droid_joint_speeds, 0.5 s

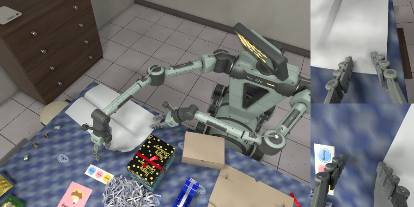R joints 90 47 -85 38 -96 82 84, 711 -542 26, 20 -6 -98, -98 4 -20, 64. L joints 85 -14 -92 78 -106 45 17, 443 -398 22, 11 -69 -71, -99 -16 0, 40. Torso joints 221. Camera 974 -117 972, -54 -28 -79, -47 88 1

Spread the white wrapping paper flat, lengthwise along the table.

[0.00, 0.00, 0.00, 0.00, 0.00, 0.00, 0.00, 0.46, 0.00, 0.00, 0.00, 0.00, 0.00, 0.00, 0.00, 0.66, 0.000]
